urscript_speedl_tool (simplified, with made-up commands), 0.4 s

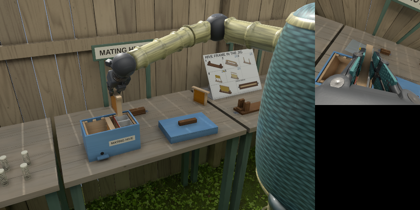R -198 419 1013, -32 67 67, 90 -1 44, 21. Base. Camera 1553, -1 44 90, 100 2 0

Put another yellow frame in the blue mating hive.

speedl(in_tool([-0.047, -0.170, 0.010, -0.07, -0.01, 0.05]), a=5)
rq_move(220)
set_base([0.000, 0.000, 0.000])
